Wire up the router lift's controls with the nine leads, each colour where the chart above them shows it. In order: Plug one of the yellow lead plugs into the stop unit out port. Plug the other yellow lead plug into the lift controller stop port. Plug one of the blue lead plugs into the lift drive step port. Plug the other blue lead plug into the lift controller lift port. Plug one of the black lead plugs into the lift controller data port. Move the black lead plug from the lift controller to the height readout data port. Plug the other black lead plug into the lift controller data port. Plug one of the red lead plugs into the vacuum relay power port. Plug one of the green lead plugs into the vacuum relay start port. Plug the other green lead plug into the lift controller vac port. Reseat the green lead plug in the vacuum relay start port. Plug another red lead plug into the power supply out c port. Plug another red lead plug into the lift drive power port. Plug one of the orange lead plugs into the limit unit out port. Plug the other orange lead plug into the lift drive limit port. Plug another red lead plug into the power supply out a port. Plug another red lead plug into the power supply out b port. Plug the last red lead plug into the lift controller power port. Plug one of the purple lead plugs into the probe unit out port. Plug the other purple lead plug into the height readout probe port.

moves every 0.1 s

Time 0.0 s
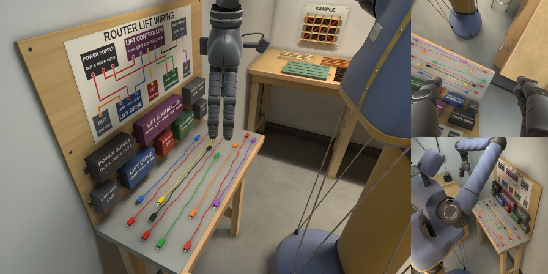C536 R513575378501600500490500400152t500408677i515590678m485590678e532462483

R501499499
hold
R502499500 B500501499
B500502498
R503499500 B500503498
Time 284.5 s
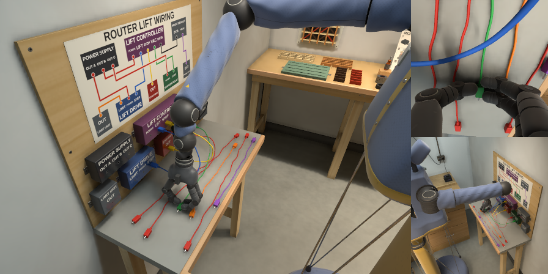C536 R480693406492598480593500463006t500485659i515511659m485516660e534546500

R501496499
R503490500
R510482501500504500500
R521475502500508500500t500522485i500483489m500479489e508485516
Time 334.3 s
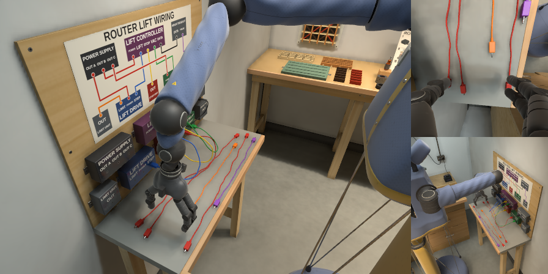C536 R473675383491600497587507451116t500427677i515566678m485566678e521536472

R493500500t500507500i500489500m500489500
R493500500498501501500t500508500i500489500m500489500
R493500500498502501500t500509500i500489500m500489500
R494500501498502500500t500509499i500489497m500488496
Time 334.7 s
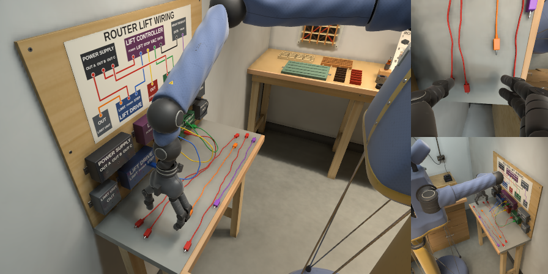C536 R470676383490599494586505449094t500437677i515553678m485553678e522538474

R494499500498501500500t500509499i500488492m500488491
R494499500t500509500i500488487m500488486
R495499500499501501500t500509500i500488485m500488486
R495500500t500512493i500489489m500489490
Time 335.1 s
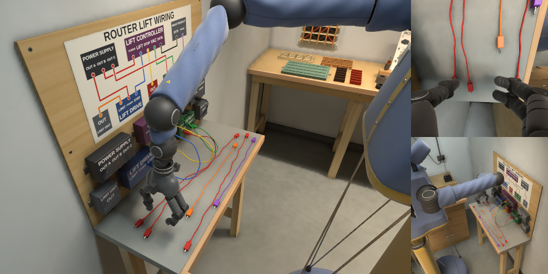C536 R467676384490599492585504448066t500448677i515537666m485536665e523539475

R495500500499501500500t500512489i500490494m500490495
R496500500t500512485i500491498m500491498
R496499500499500500500t500512488i500495500m500495500
R496499500t500509492i500495500m500495500
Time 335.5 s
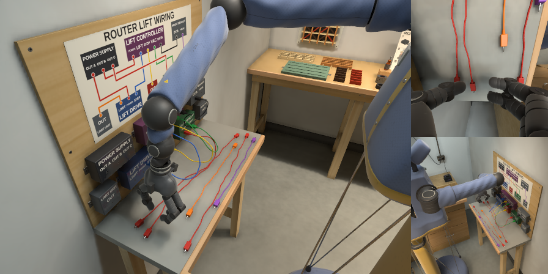C536 R465676384490599491585504447039t500464662i515526660m485525660e523539475

R496499500499501500500t500507497
R497500500t500505499m500498500
R497500500t500505500
R496500500
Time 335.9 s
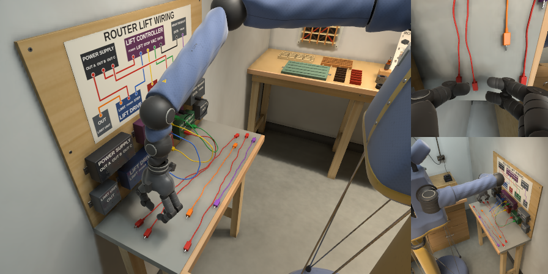C536 R463676385490599490584503447028t500472658i515523660m485523660e523540476

R496500500t500505499i500497499m500497499
R497500500t500503500i500499500m500500501
R497499500t500503499i500497499m500497499
R496499500499500501500t500500501i500501501m500501501
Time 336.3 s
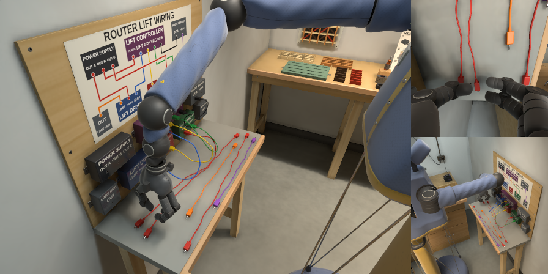C536 R462677385490599490584503447023t500476658i515521660m485521660e523540475

R496500500m500501500
R496501500500501500500
R496501499500501500500i500501500
R496500500
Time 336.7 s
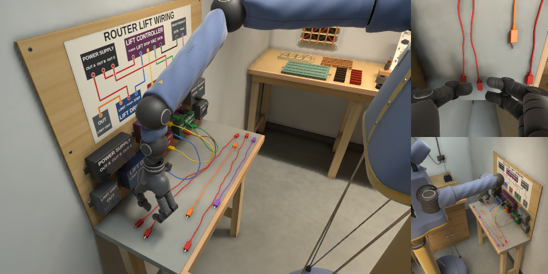C536 R460677386490599489584503446024t500476659i515522660m485522660e523541475

R496501500
R496501500
R496501500499500500500e500500498
R495501501e499501497
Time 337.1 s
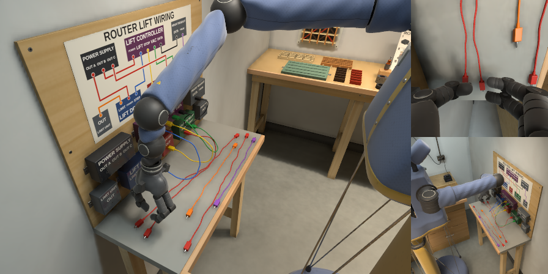C536 R458678386489599488584502446024t500476659i515523660m485522660e523541475

R495502501
R496504500499501500500
R494501500
R494502500499501501500
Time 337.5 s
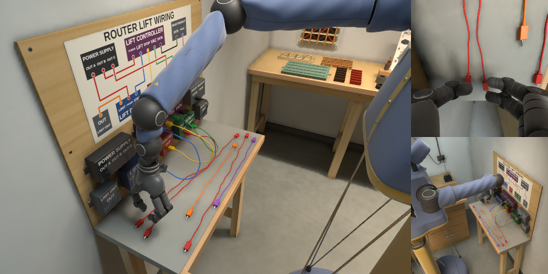C536 R455679387490599487583502445024t500476659i515523660m485522660e523542474

R494503500499501501500
R494504501499501500500
R493503501499501500500
R492503501499501500500
